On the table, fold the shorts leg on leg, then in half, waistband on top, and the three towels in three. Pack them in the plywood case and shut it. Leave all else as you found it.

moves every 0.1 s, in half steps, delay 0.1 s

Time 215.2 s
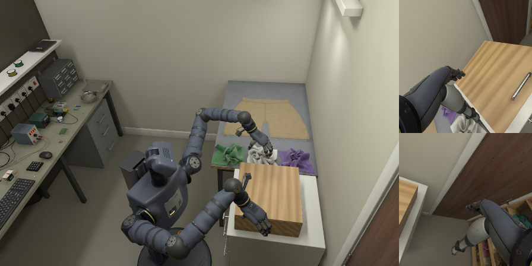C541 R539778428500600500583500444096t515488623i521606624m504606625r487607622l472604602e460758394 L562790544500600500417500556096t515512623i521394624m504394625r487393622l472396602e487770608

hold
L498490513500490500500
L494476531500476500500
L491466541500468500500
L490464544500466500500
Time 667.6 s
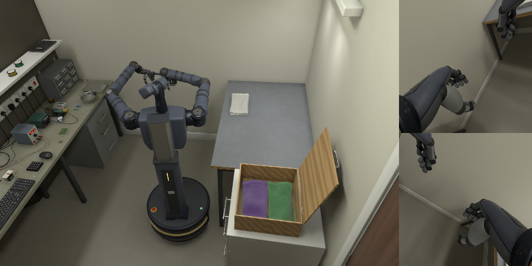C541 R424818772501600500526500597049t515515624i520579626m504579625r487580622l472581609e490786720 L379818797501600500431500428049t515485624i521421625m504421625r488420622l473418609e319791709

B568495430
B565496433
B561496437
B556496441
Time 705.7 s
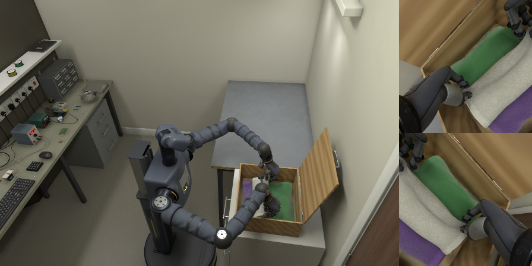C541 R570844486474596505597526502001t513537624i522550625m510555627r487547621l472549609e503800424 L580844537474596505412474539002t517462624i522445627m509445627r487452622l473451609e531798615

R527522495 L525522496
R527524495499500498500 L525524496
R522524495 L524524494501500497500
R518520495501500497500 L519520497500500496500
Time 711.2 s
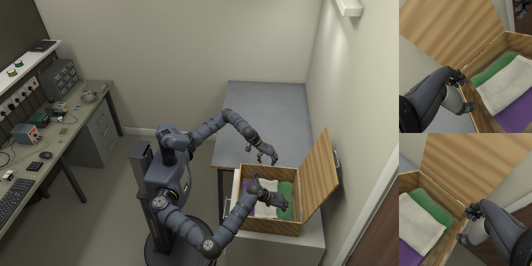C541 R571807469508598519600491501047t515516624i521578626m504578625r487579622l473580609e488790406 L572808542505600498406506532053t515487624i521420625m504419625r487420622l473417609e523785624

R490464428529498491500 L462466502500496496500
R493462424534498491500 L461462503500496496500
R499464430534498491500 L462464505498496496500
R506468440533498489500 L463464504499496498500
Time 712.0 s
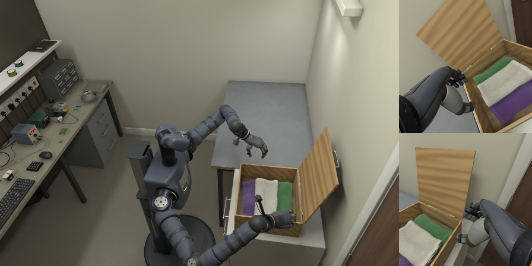C541 R574794446519578559598480495047t515516624i521578626m504578625r487579622l473580609e474799394 L558793542510599497404511527053t515487624i521420625m504419625r487420622l473417609e521779625

R532484480532514505500 L470466498500496500500
R533486482531514503500 L470466498500496500500
R536486483531512503500 L471466497500496500500
R537486484532512505500 L470468496501496502500
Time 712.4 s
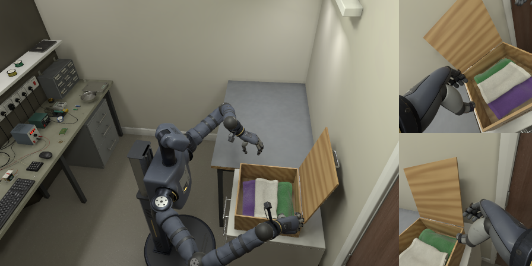C541 R582789442523561576597487481047t515516624i521578626m504578625r487579622l473580609e477802397 L550785542511599497404511524053t515487624i521420625m504419625r487420622l473417609e521773623

R538488486531514506500 L472468495501496502500
R540492485530514504500 L476466493500496500500e492464489
R541490487531514503500e518504513 L476464490500496500500e484454491
R543492488532514505500e520502516 L476462490500496500500e482450487
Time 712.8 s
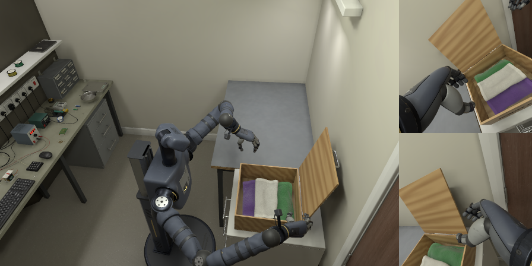C541 R591787440529543586595497470047t515516624i521578626m504578625r487579622l473580609e482803400 L545778540510599498403510521053t515487624i521420625m504419625r487420622l473417609e519765620

R545492491531514503500e525504521 L477460487501496502500e482450484
R554494498531514503500e531504528 L480460484500494504500e481448481
R562494505532514505500 L481460481501494506500e479448477
R569496515532514505500 L481456481501496506500e478448476
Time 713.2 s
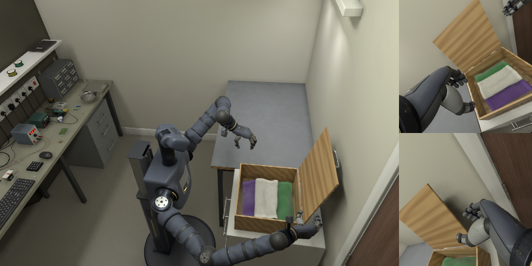C541 R603784439536523590592509461047t515516624i521578626m504578625r487579622l473580609e489803406 L540769537507600499402508517053t515487624i521420625m504419625r487420622l473417609e515754616

R573496522530512504500 L481456481501496506500e478450476
R562498521524510503500 L484462484500496504500e479458477
R547500515518510504500 L488472486500498504500e483470482
R527500508510506501500 L493484492e491484491
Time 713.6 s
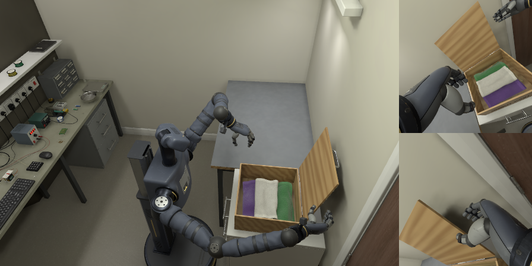C541 R615783443542508590589518457047t515516624i521578626m504578625r487579622l473580609e497803415 L537762533504600499401504515053t515487624i521420625m504419625r487420622l473417609e512746612

L498494496500500500500
L500500500
hold
hold
R500498509
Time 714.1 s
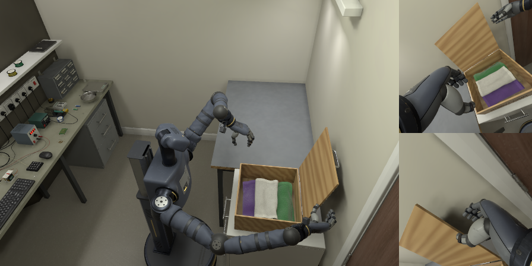C541 R618783444543506590588520456047t515516624i521578626m504578625r487579622l473580609e499802418 L536761532503600499401503514053t515487624i521420625m504419625r487420622l473417609e511744611

R503498519
R508500532501500502500
R511500542
R511500546
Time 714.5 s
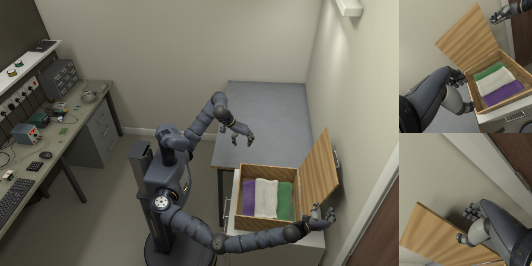C541 R619783448543506590588521456047t515516624i521578626m504578625r487579622l473580609e500802420 L536761532503600499401503515053t515487624i521420625m504419625r487420622l473417609e511744611

R510500543
R508500536
R505500527
R503500514
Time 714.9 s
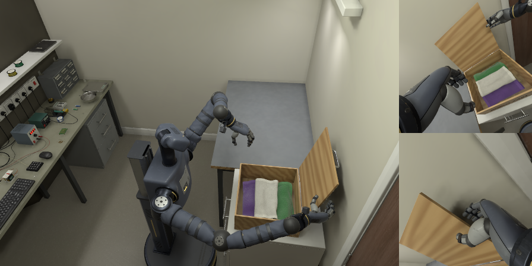C541 R621783456543505590588521456047t515516624i521578626m504578625r487579622l473580609e502802422 L536761532503600499401503514053t515487624i521420625m504419625r487420622l473417609e511744611

hold
hold
hold
Rt500505500i500494500m500495500r500495500l500495500
hold
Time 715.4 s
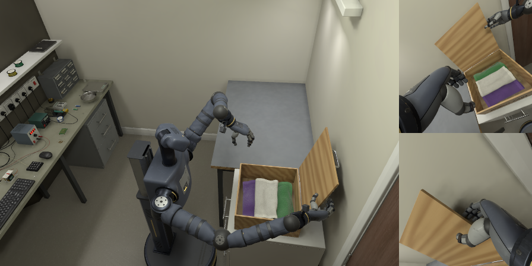C541 R621783458543506590588521456047t515516624i521578626m504578625r487579622l473580609e502802423 L536761532503600499401503515053t515487624i521420625m504419625r487420622l473417609e511744611

Ri500494500m500495500r500495500l500495500
Rt500504500i500494500m500495500r500494500l500495500
Rt500504500i500494500m500495500r500494500l500495500
Rt500504500i500494500m500495500r500494500l500495500
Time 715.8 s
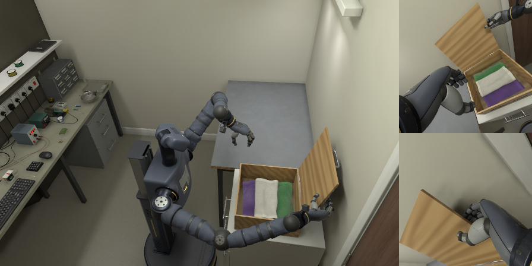C541 R621783458543506590588521456034t515521624i521570626m504572625r487572622l473574609e502802423 L536761532503600499401503515053t515487624i521420625m504419625r487420622l473417609e511744611

Rt500504500i500494500m500495500r500494500l500495500
Rt500504500i500494500m500495500r500494500l500495500
Rt500505500i500494500m500495500r500494500l500495500
Rt500505500i500494500m500495500r500494500l500495500
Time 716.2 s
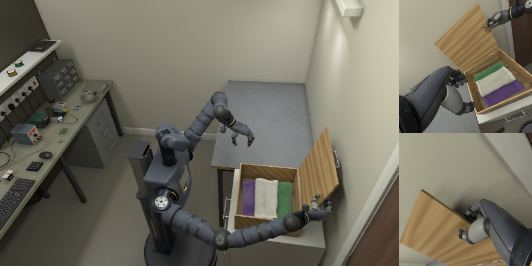C541 R621783458543506590588521456022t515526625i521562626m504565625r487564622l472567609e502802423 L536761532503600499401503514053t515487624i521420625m504419625r487420622l473417609e511744611

Rt500505500i500493500m500495500r500494500l500495500
Rt500505500i500493500m500495500r500494500l500495500
Rt500505500i500498499m500495500r500494500l500495500
Rt500505500m500495500r500496499l500495500
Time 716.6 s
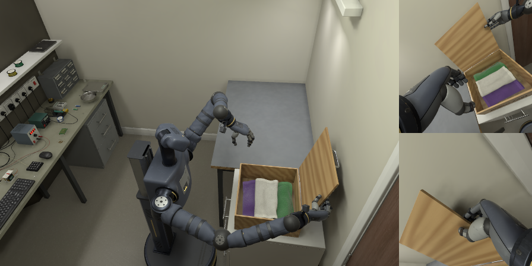C541 R621783458544506590587521456008t515533625i521555627m504558625r487556622l472560609e502802423 L536761532503600499401503515053t515487624i521420625m504419625r487420622l473417609e511744611

Rt500501500m500495500r500500499l500495500
Rm500495500l501500500
Rt501511496i499494498m500498498r501497499l501498500
Rt502521492i499489496m500497497r501497499l501498499
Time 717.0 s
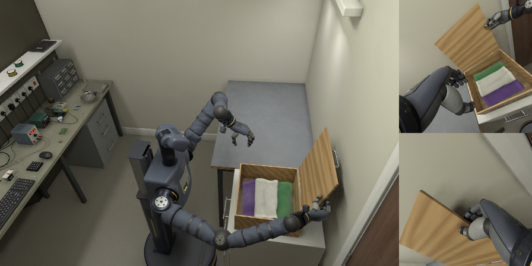C541 R621783458543506590588521456006t515534625i521555625m504554626r487555622l472557610e502802423 L536761532503600499401503515053t515487624i521420625m504419625r487420622l473417609e511744611

Rt503527489i499486495m501494496r501496499
Rl501497499
R498498501i499486494
Rr500495498
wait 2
R490496503498500496500
R478494505497500490500
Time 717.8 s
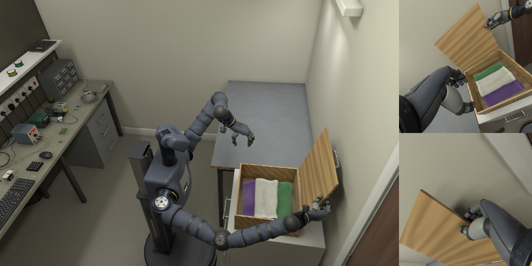C541 R621783458543505590588520457003t516536624i523554625m505554625r487555622l472557610e502802422 L536761532503600499401503515053t515487624i521420625m504419625r487420622l473417609e511744611

R465492507498502483500
R457492510496502480500
R453494510495500478500e466526459
R453498510497500477500e463526461
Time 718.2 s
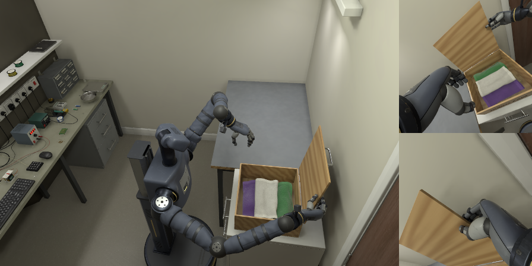C541 R615782459544503590589509456003t516536624i523554625m505554625r487555622l472557610e497807416 L536761532503600499401503515053t515487624i521420625m504419625r487420622l473417609e511744611

R453500510497500477500
R454502511495500478500
R454504511495500478500
R454506511495500478500
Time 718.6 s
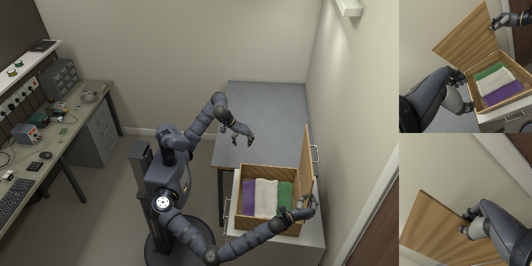C541 R604782462544497590589489456003t516536624i523554625m505554625r487555622l473557610e488815408 L536761532503600499401503515053t515487624i521420625m504419625r487420622l473417609e511745611

R456508510497500477500
R457512510497498479500
R458514511496498480500
R458514511495500478500
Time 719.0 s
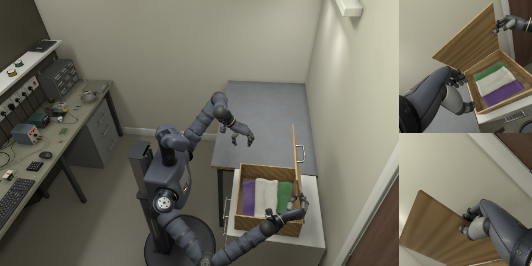C541 R594783463543493590586472457003t516536624i523554625m505554625r487555622l473557610e482826407 L536761532503600499401503515053t515487624i521420625m504419625r487420622l473417609e511745611

R461518512497500477500
R461520512497500477500
R461522512497500477500
R463522511497500477500
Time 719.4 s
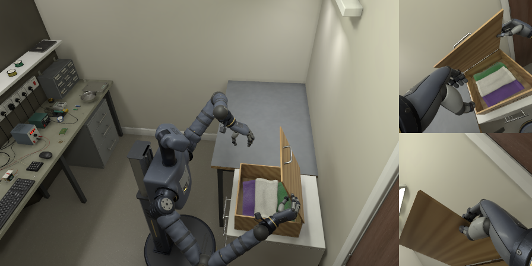C541 R586786465541489590580457458003t516536624i523553625m505554625r487555622l472558610e479840413 L536761532503600499401503515053t515487624i521420625m504419625r487420622l473417609e511745611

R465524510497500477500
R465526510495500478500
R465528510495500478500
R466530509497500479500
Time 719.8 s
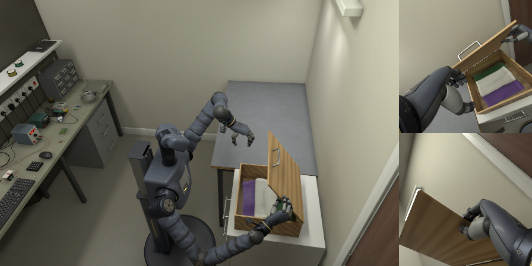C541 R577791467539485591571442460003t516536624i523553625m505554625r487555622l472558610e475857428 L536761532503600499401503514053t515487624i521420625m504419625r487420622l473417609e511744611

R469532510497498479500
R471530509497500477500
R477526508497500481500e487522539
R483518507500500487500e490512519
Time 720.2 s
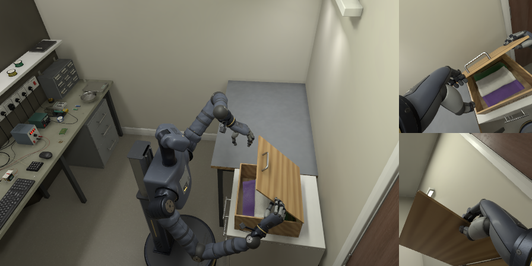C541 R570798468536482591559429462003t515536624i523553625m505554625r487555622l472558610e472865442 L536761532503600499401503514053t515487624i521420625m504419625r487420622l473417609e511744611

R491510505
hold
R501498502
hold
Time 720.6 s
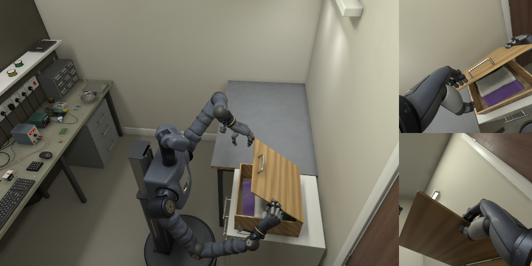C541 R567801469535480592555425463003t515536624i522553625m505554625r487555622l472558610e470867445 L536761532503600499401503515053t515487624i521420625m504419625r487420622l473417609e511744611

Ri497488495r501495498l501495499 L502500499t500496500i500504500m500504500r500505500l500506500
L508500493501500502500t500495500i500505500m500505500
L518498483500500504500t500495500i500505500m500505500r500505500
L529498473502502508500t500500501i500501500m500501500
L535498465501504511500t500492499i500504499m500502499
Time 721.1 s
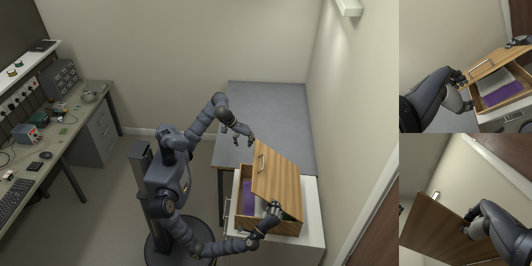C541 R567801469535480592555425463003t515536624i520553625m505554625r487555622l472557610e470867444 L538760531502600499401502514044t515483624i521424625m504424625r487424622l473423609e512744609

L539498463501504511500t500498500i500501500m500501500
Rt505526489i501489495l502495498 L538498466501504511500t500493499i500504500m500503500
L537498468501504511500t500502500i500499500m500501500
L538500470501502511500i500499500
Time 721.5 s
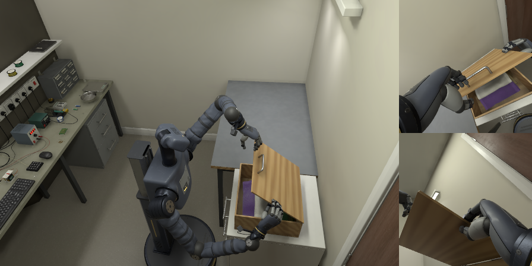C541 R567801469535480592555425463003t515536624i520553625m505554625r487555622l472557610e470867444 L546760523493600501402493517037t515478624i521427625m504426625r487426622l473423609e516744600

L538502473501502511500m500499500
L538506473502502512500e512500459
L540514474502502512500
L542524473502500512500
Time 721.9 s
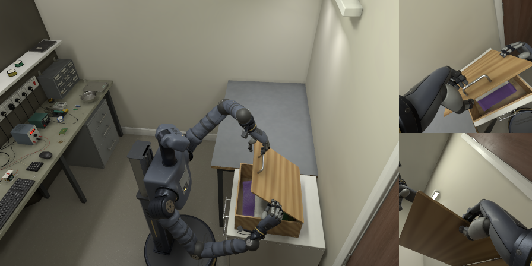C541 R567801469535480592555425463003t516535624i522553625m505554625r487555622l472557610e470867444 L555761516483598503403483519039t515480624i521426625m504426625r487426622l473423609e521744588

L540532474502500512500
L534538479502500512500
L521540489503500510500
L509542495502500508500
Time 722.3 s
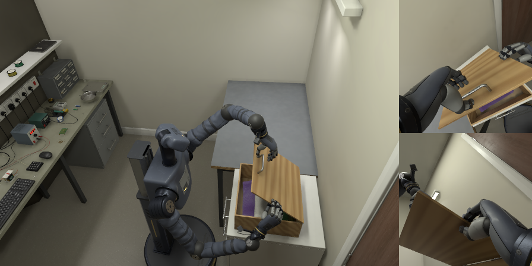C541 R567801469535480592555425463003t516535624i522553625m505554625r487555622l472557610e470867444 L563768511473596505406473519039t515480624i521426625m504426625r487426622l473423609e525749581

L497544499
L489544501
L486538503e503508521
L487528505
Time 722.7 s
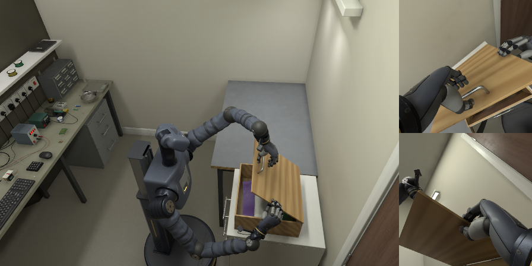C541 R567801469535480592555425463003t516535624i522553625m505554625r487555622l472557610e470867444 L562776510471595506406470519039t515480624i521426625m504426625r487426622l473423609e527752583

L491514505
L496504502
hold
hold
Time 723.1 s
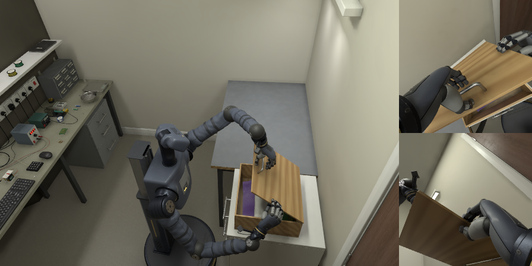C541 R567801469535480592555425463003t516535624i522553625m505554625r487555622l472557610e470867444 L560780511471596506406470519039t515480624i521426625m504426625r487426622l473423609e527752586

Lt500496500i500505500m500504500r500506500l500506500
hold
Lt500496500i500505500m500504500r500506499l500506500
Lt500497500i500505500m500504500r500506499l500505500
Lt500497500i500505500m500504500r500506500l500505500
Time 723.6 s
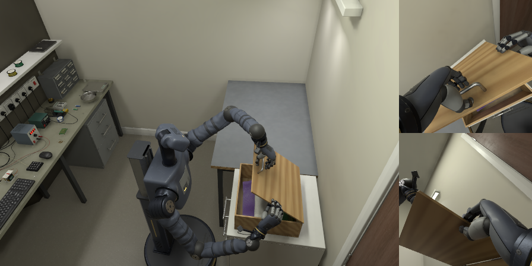C541 R567801469535480592555425463003t516535624i522553625m505554625r487555622l472557610e470867444 L560780511471596506406470519031t515477624i521431625m504430625r487432622l473429609e527752586

Ri498490496m500495497l501495498 Lt500497500i500505500m500504500l500505500
Lt500497500i500505500m500504500r500505500l500504500
Lt500497500i500505500m500504500r500506500l500504500
Lt500496500i500505500m500504500r500505500l500504500
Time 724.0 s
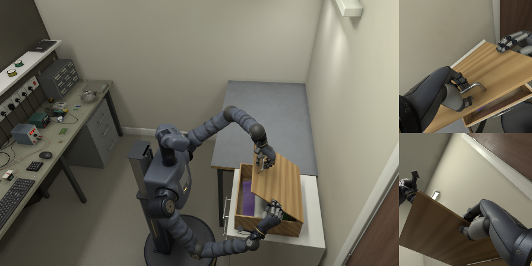C541 R567801469535480592555425463003t515535624i521553625m505554625r487555622l472557609e470867444 L560780511471596506406470519022t515473624i521437625m504435625r487438622l473435609e527752586

Li500505500m500505500r500505500l500504500
Lt500496500i500505500m500505500r500506500l500504500
Lt500496500i500505500m500505500r500506500l500504500
Lt500496500i500506500m500505500l500504500
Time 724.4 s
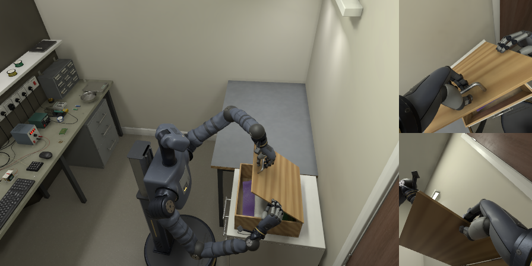C541 R567801469535480592555425463003t515535624i521553625m505554625r487555622l472557609e470867444 L560780511471596506406470519012t515469624i521444626m504441625r487445622l473440609e527752586

Lt500496500m500505500l500504500
Lt499496500m500505500l500504500
Lt499496500m500504500
Lt500496500l500499500
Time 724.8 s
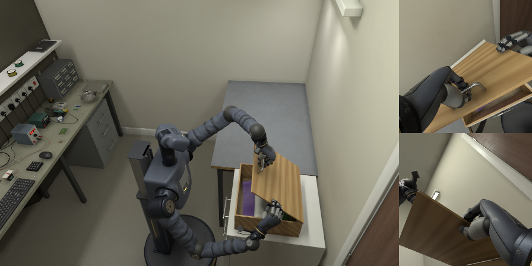C541 R567801469535480592555425463003t515535624i521553625m505554625r487555622l472557609e470867444 L560780511471596506406470519001t515464624i521449626m504447625r487449622l472445609e527752586

Lt500496500l500499500
Lt500495500
Lt501494498i500505498m500502499r500504500
Lt503480491i499513495m500506497l500501500
